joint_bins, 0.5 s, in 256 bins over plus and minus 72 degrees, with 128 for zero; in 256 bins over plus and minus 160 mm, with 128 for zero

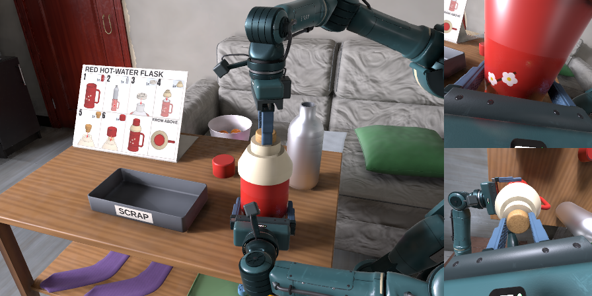R joints 114 9 -105 66 -64 90 -126, 527 -29 277, -1 0 -100, 0 -100 0, 40. L joints 51 14 -55 47 137 -75 79, 525 -31 90, -18 -98 -6, -98 18 -1, 105. Torso joints 341. Base. Camera 620 603 596, -1 -88 -48, -100 3 -4

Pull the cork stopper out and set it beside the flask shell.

132 128 131 126 130 134 127 2 128 128 128 128 128 128 128 221 128 128 128 128
